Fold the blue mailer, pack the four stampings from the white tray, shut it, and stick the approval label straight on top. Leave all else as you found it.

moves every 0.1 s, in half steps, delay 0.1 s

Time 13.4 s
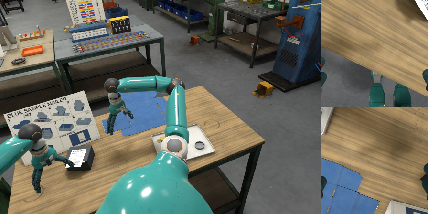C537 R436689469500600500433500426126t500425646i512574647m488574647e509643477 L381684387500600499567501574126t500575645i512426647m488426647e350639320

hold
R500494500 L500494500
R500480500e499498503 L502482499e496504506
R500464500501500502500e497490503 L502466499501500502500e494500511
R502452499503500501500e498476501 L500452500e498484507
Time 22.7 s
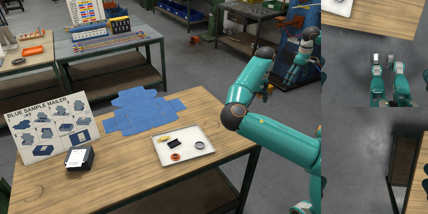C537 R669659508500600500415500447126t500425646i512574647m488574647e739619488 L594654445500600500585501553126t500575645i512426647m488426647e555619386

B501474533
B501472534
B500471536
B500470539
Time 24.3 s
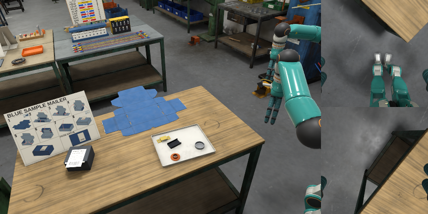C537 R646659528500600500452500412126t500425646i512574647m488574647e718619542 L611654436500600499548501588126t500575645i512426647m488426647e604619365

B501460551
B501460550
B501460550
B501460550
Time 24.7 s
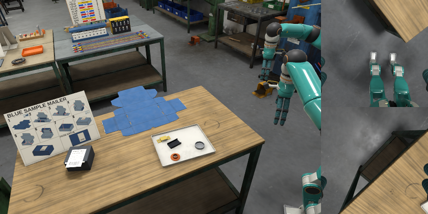C537 R637659531500600500466500406126t500425646i512574647m488574647e705619557 L617654434500600499534501594126t500575645i512426647m488426647e621619364

B501461550
B501461549
B501461549
B501462548
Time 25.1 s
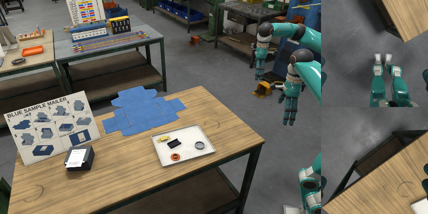C537 R627659532500600500481500402126t500425646i512574647m488574647e691619569 L623654434500600499519501598126t500575645i512426647m488426647e638619365

B501463547
B501463547
B501464546
B500465544
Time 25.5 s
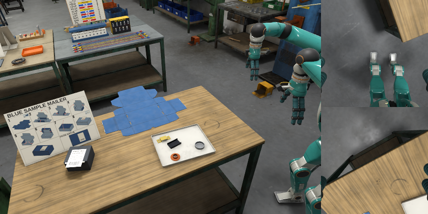C537 R618659533500600500496500400126t500425646i512574647m488574647e676619578 L628654435500600499504501600126t500575645i512426647m488426647e653619369

B500466543
B501467542
B501468540
B500469539
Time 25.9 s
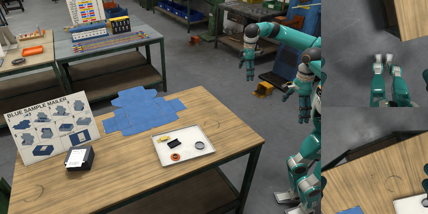C537 R610659532499600500509500400126t500425646i512574647m488574647e661619585 L633654436500600499491501600126t500575645i512426647m488426647e667619374

B500471537
B500472535
B500473534
B500475532
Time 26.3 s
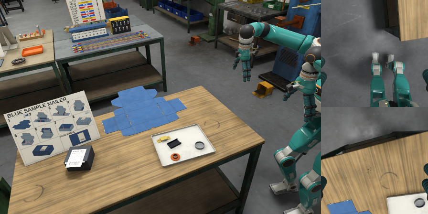C537 R604659530500600500520500402126t500425646i512574647m488574647e648619589 L637654438500600499480501598126t500575645i512426647m488426647e678619380

B500477530
B500478528
B500479525
B500481523
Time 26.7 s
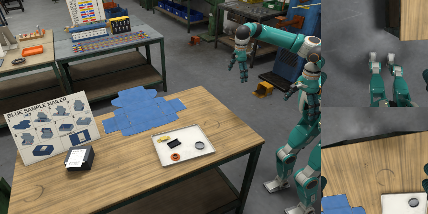C537 R598659528500600500529500404126t500425646i512574647m488574647e637619591 L640654439500600499471501596126t500575645i512426647m488426647e686619386

B500484521
B500486519
B500487516
B500489514
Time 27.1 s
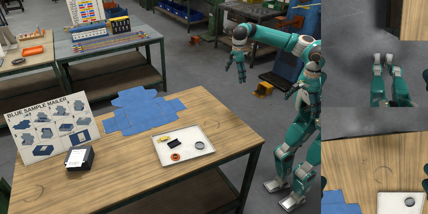C537 R595659527500600500536500407126t500425646i512574647m488574647e628619592 L642654441500600499464501593126t500575645i512426647m488426647e693619392

B500491512
B500492509
B500494506
B500497504
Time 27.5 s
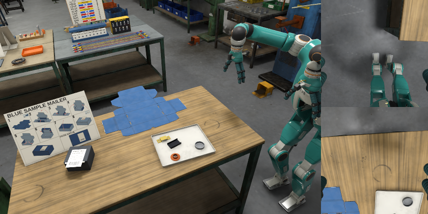C537 R593659526500600500538500408126t500425646i512574647m488574647e625619592 L643654442500600499462501592126t500575645i512426647m488426647e695619393

hold
B500499501
B500497500
B500495500
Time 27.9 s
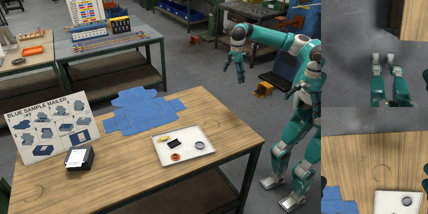C537 R593659526500600500539500408126t500425646i512574647m488574647e624619592 L643654441500600500461501592126t500575645i512426647m488426647e695619394

B500492500
B500490500
B500488500
B500486500
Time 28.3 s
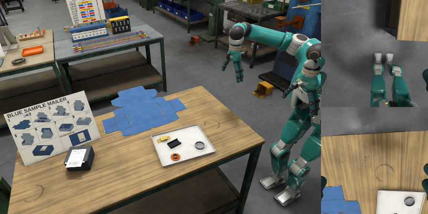C537 R591659529500600500539500408126t500425646i512574647m488574647e622619595 L642654445500600499461501592126t500575645i512426647m488426647e694619397

B500484500
B500482500
B500480501
B500478501
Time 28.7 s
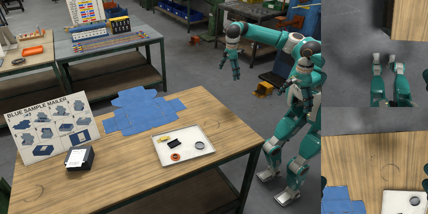C537 R588659537500600500539500408126t500425646i512574647m488574647e619619603 L638654453500600499461501592126t500575645i512426647m488426647e690619406

B500476500
B500474500
B500472500
B500471500
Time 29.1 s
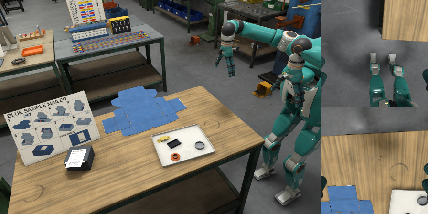C537 R584659546500600500539500408126t500425646i512574647m488574647e616619611 L635654462500600499461501592126t500575645i512426647m488426647e687619413

B500470500
B500468500
B500467501
B500466501
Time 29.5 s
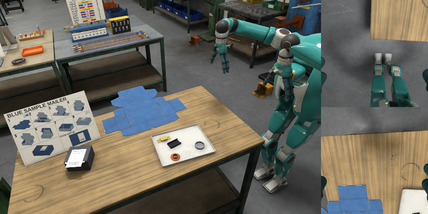C537 R579659559500600500539500408126t500425646i512574647m488574647e610619623 L629654475500600499461501592126t500575645i512426647m488426647e682619426

B500465500
B500464500
B500463500
B500462500
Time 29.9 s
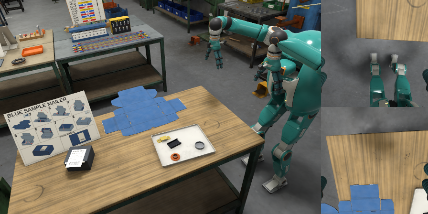C537 R573659573500600500539500408126t500425646i512574647m488574647e604619638 L623654489500600499461501592126t500575645i512426647m488426647e676619440

B500461500
B500461501
B500461501
B500461500
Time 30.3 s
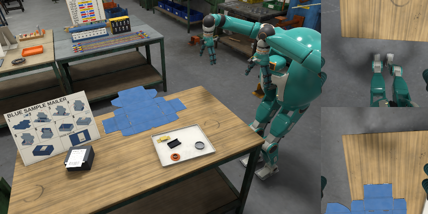C537 R566659589500600500539500408126t500425646i512574647m488574647e597619653 L617654505500600499461501592126t500575645i512426647m488426647e670619456

B500461500
B500461500
B500461501
B500461501
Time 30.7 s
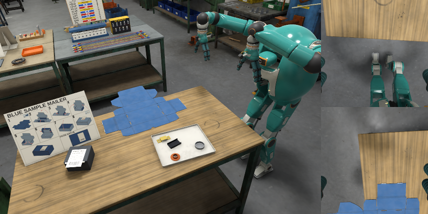C537 R559659605500600500539500408126t500425646i512574647m488574647e591619669 L610654521500600499461501592126t500575645i512426647m488426647e663619472

B500461500
B500462500
B500463500
B500463500
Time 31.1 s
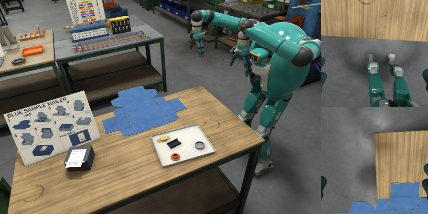C537 R551659623500600500539500408126t500425646i512574647m488574647e582619689 L602654539500600499461501592126t500575645i512426647m488426647e655619492

B500464501
B500465501
B500467500
B500468500
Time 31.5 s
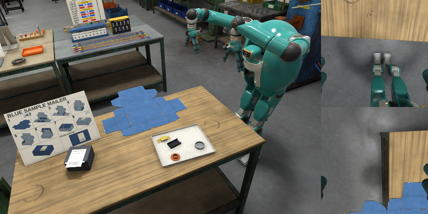C537 R546659635500600500539500408126t500425646i512574647m488574647e577619700 L597654552500600499460501592126t500575645i512426647m488426647e650619503

B500470500
B500471500
B500472500
B500474501
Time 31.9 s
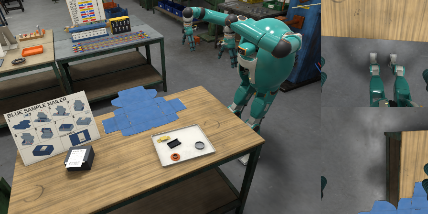C537 R540659649500600500539500408126t500425646i512574647m488574647e571619715 L591654565500600499460501592126t500575645i512426647m488426647e644619518

B500476501
B500477500
B500479500
B500482500
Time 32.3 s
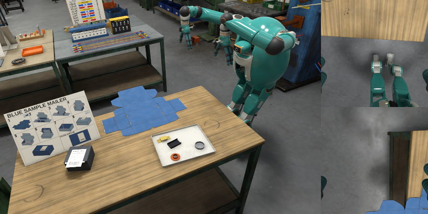C537 R537659657500600500540500408126t500425646i512574647m488574647e567619722 L588654574500600499460501592126t500575645i512426647m488426647e641619525

B500484500
B500485500
B500487500
B500490500
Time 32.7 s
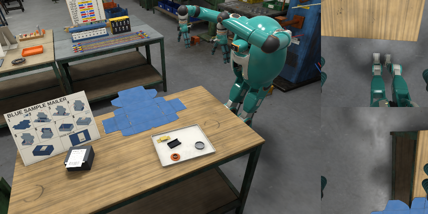C537 R534659664500600500540500408126t500425646i512574647m488574647e564619729 L585654580500600499460501592126t500575645i512426647m488426647e638619532

B500492500
B500494500
hold
B500499500
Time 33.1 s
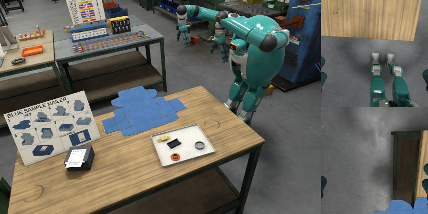C537 R533659667500600500540500408126t500425646i512574647m488574647e563619733 L584654583500600499460501592126t500575645i512426647m488426647e636619536

B500499501
B500497504
B500495507
B501493509
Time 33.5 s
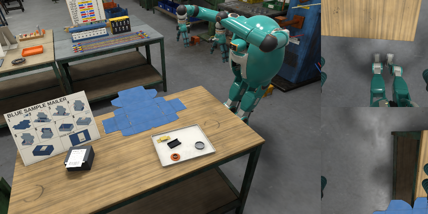C537 R532659666500600500541500409126t500425646i512574647m488574647e562619733 L584654583500600499459501591126t500575645i512426647m488426647e637619537

B501491511
B500489513
B500487516
B500485519
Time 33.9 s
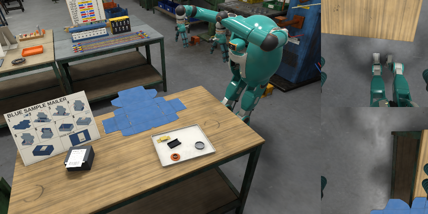C537 R530659665500600500544500410126t500425646i512574647m488574647e556619733 L585654584500600500456501590126t500575645i512426647m488426647e640619540

B501484521
B501482523
B501480525
B501478527
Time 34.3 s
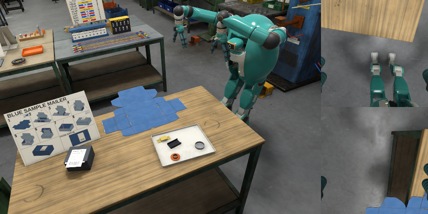C537 R526659663500600500550500413126t500425646i512574647m488574647e550619732 L587654585500600500450501587126t500575645i512426647m488426647e643619544

B501477529
B501475532
B502474534
B502472536
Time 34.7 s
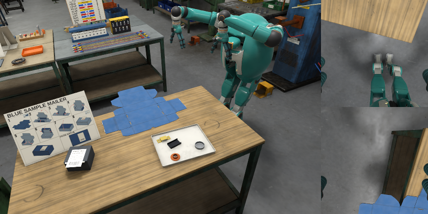C537 R521659659500600500558500418126t500425646i512574647m488574647e539619731 L589654588500600500442501582126t500575645i512426647m488426647e649619551

B502471537
B501470539
B502468540
B502467542
